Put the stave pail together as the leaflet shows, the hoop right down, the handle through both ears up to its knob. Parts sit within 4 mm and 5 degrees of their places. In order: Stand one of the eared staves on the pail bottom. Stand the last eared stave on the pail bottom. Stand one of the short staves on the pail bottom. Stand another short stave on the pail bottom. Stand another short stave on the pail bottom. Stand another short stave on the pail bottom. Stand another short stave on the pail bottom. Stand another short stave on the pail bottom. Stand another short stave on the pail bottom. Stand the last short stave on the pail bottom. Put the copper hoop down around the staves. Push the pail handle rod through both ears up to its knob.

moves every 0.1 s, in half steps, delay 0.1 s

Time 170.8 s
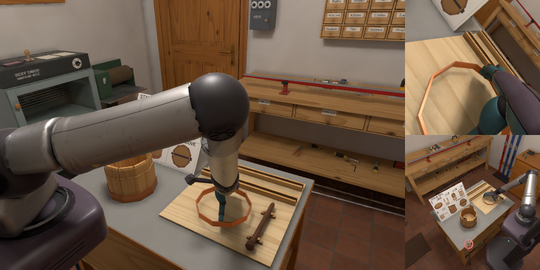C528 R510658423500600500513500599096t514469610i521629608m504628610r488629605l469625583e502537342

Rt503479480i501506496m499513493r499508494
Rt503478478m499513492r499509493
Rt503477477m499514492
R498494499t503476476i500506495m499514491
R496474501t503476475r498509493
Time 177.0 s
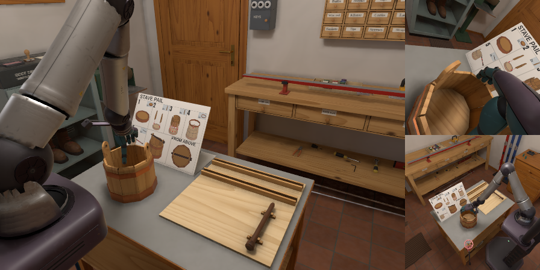C528 R422627465500600501480499598096t515475616i521618615m504620616r487622612l472618591e451500397

R501492496t500498499i500502500m500501500
hold
Rt500492496m500503499
hold
hold
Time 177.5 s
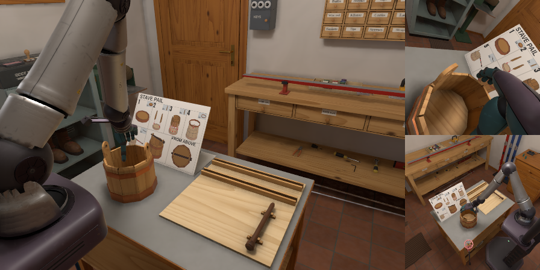C528 R422625464500600501480499598096t515473614i521621615m504621616r487622612l472618591e450498396

hold
R501498496
R504498495
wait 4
Ri500499500
Rt500503502i501496503m500498502r500491504l500499501
Rt501508505i502491506m501493505r500456504l500482511
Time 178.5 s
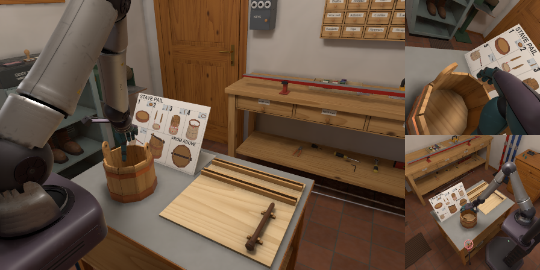C528 R422625464500600501480499598096t515473614i521620615m504621616r487621612l472618591e451498396

Rt500512508i502488508m502488508r501427480l504442510
Rt499512506i501487507m502488507r502436455l507426482
Rt500508503i501493503r500467458l506448458
Rr501492475l502481462
Rl500499484
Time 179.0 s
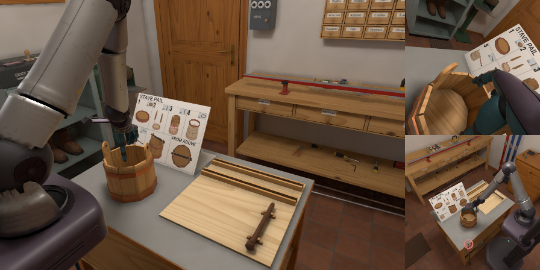C528 R422625464500600501480499598096t515488622i523604625m506607625r489540573l478539570e451498396

Rr500500495l501500497
Rl501500498
hold
hold
Rl500500498
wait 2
R501494496t500502501i500501499m500498500
R513472491500506500500t500519502i500491500m500487500
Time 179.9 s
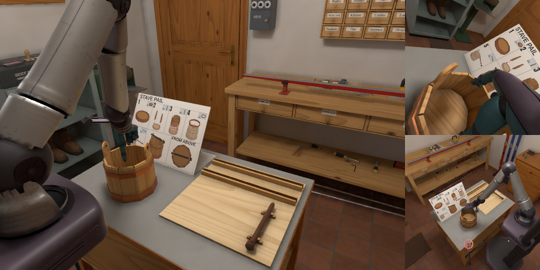C528 R422625464500600501480499598096t515488622i523602626m506607625r490540566l478539559e451498396

R530446482500514500500
R561422464500528500500i500493498m500488500
R590412446500542500500t500511500i500492499m500488500
R618422429500556500500t500513500i500489500m500488500
R634442417500568500500t500513500i500487500m500488500
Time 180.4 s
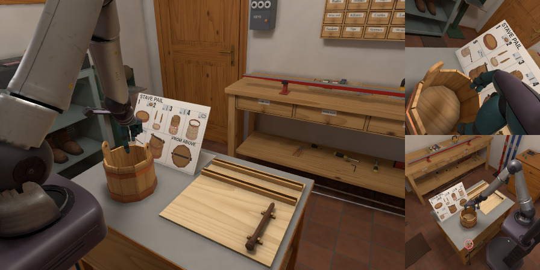C528 R430615460500600501492499600066t515508625i523589625m506589625r490540566l478539559e447489386

R644468410500576500500t500510500i500488500m500488500
R647490407500582500500t500507500i500488500m500488500
R645510406498586499500t500507498i500496499m500496499r500501499e475488486
R640524409498588499500t500502500i500497500m500497500r500501500e486500511
R637536412498590499500t500509498i500495499m500495499r500500499e498512529
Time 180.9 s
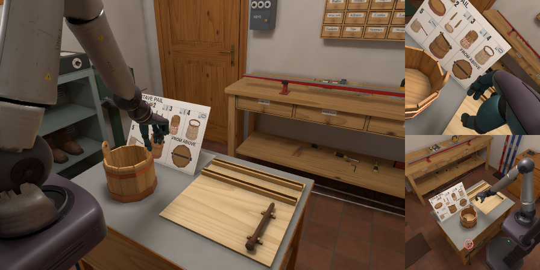C528 R457609443500600501541499591031t515525624i523571625m506571625r490540566l478539559e439481373

R632544415499590498500t502521494i499488498m500488497r500500497l501500498
R632550415499590498500t500504500i500498500m500498500r501500500l501500500
R630554416499590498500t499490502i501504501m500504501r500500502
R631558418499590498500m500506502r500500502
R631562420498590499500
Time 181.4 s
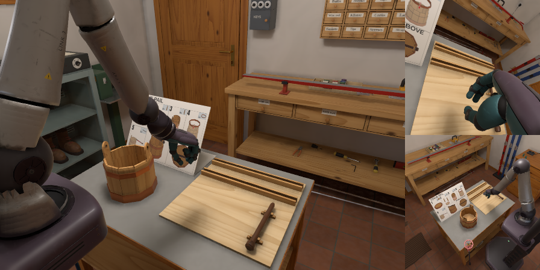C528 R483617426500600500586500551019t515533623i523567625m506567624r490540565l479539559e441484380

R635566420498590499500
R637568420498588499500e562574565
R641572419499584498500
R641576421499580498500
R638580423499574498500
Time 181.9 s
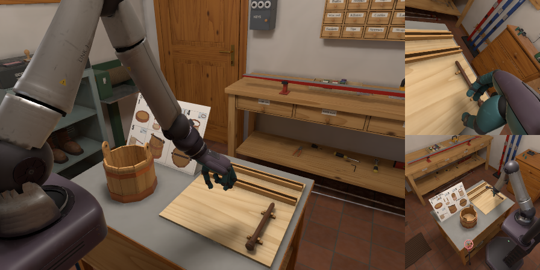C528 R509630411500600500600500492029t515525624i524569625m506569625r490540566l479539559e452497393

R630584431500566500500
R607584443500552500500
R577578459500538500500
R545556474501524498500
hold
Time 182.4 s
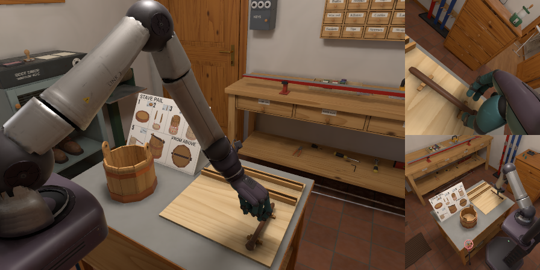C528 R533646398500600500588500452029t515525624i524569625m506569625r490540566l479539559e472514394

hold
hold
R499500498500500500500
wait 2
R500520500
R499542502t500503500i500497500m500497500
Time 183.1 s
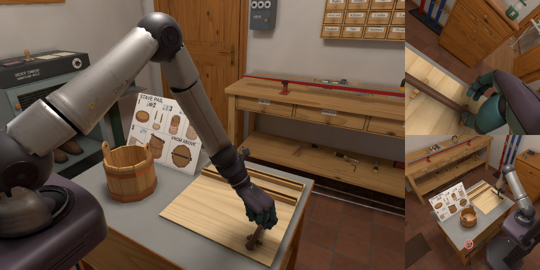C528 R536650396500600500585500447029t515525624i524569625m506569625r490540566l479539559e475519394

R499558502t501505500i499498500m500498500
R499558502t500502500i500498500m500498500e506552527
R498540499t501506499i500497500m500497499r500500499
R498522499t500499500i500501500m500501500r500500501
Rt500506499i499498499m500497499r500500499l500500499
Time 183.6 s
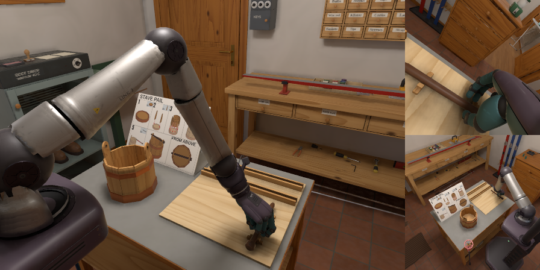C528 R536659397500600500585500447022t515529624i524566625m506566625r490540566l479539559e477527398

R498502499502500501500t499502501i500496500m500497501r500500501l500500501
Ri500491501m500491501l500500501
Rt500502501i500497501m500496501
Rt500504500i500496500m500495500
Rt501508498i500497498m500497498r500500499l500500499
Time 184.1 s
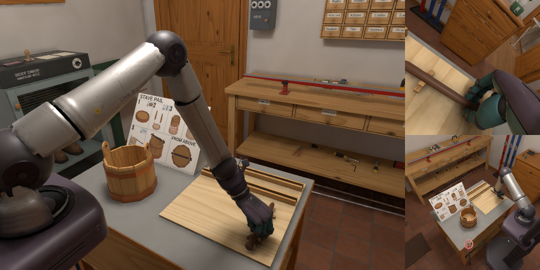C528 R536660397500600500585500447014t515532625i524561626m506561626r490540567l479539560e477528399

Rt502515495i499493497m500493496r500500497l500500497
Rt502520492i498490496m499491495l501500497
Rr500500497l501501497
Rt502520492i498489496m499489495r500500497l501501497
Rr500500497
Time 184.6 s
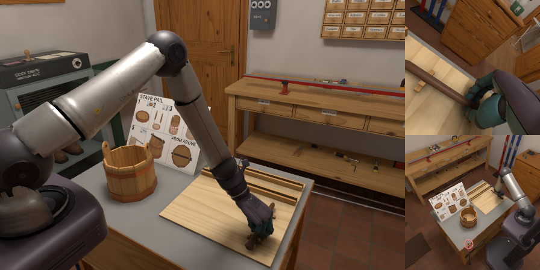C528 R536660397500600500585500447010t515535624i523560625m506560625r490540563l479539557e477528399

Rt502519493r500500497l500500498
hold
Rr500501497l500500498
hold
hold
